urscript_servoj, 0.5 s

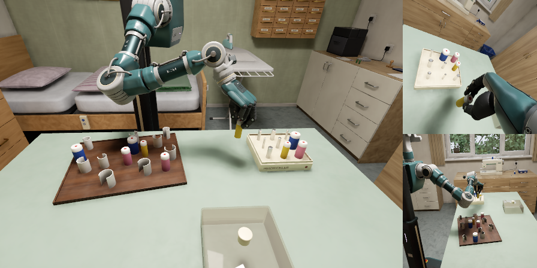R joints -5 53 13 116 39 -79 29, 465 -402 167, -1 0 -100, 96 -29 -1, 15, tips 15 30 124, 24 60 126, 6 60 125, -10 43 56, -22 42 51. Torso joints 763. Base. Camera 473 -997 487, -19 82 -54, 97 24 3
servoj([-0.0803, 0.9227, 0.2281, 2.0261, 0.6874, -1.3785, 0.5050])
rq_move(216)
set_thumb([0.015, 0.030, 0.124])
set_index([0.024, 0.060, 0.126])
set_middle([0.006, 0.060, 0.125])
set_ring([-0.010, 0.043, 0.056])
set_little([-0.022, 0.042, 0.051])
set_torso([0.763])
set_base([0.000, 0.000, 0.0000])

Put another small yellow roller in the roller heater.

servoj([0.3875, 0.7539, -0.1898, 1.8413, 0.4976, -1.4744, 0.5771])
rq_move(254)
set_thumb([0.016, 0.041, 0.121])
set_index([0.023, 0.053, 0.124])
set_middle([0.006, 0.057, 0.124])
set_little([-0.022, 0.042, 0.050])
set_torso([0.764])
